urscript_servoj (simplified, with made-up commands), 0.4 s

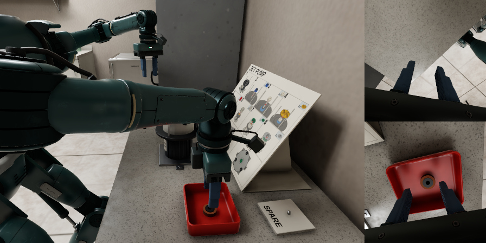R joints 92 36 -106 76 -85 76 -141, 553 -221 57, 1 1 -100, 2 -100 -1, 50. L joints 115 72 -100 114 103 -99 -17, 386 333 217, 0 -1 -100, -86 -51 1, 37. Torso joints 332. Base. Camera 462 -614 404, 6 92 -40, 100 -6 0
right: servoj([1.6105, 0.6239, -1.8414, 1.3317, -1.4782, 1.3216, -2.4647])
right: rq_move(139)
left: servoj([2.0029, 1.2569, -1.7445, 1.9887, 1.7954, -1.7336, -0.2946])
left: rq_move(168)
set_torso([0.332])
set_base([0.000, 0.000, 0.0000])

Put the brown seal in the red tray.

right: servoj([1.7292, 0.6424, -1.7834, 1.3567, -1.4203, 1.4665, -2.4637])
right: rq_move(70)
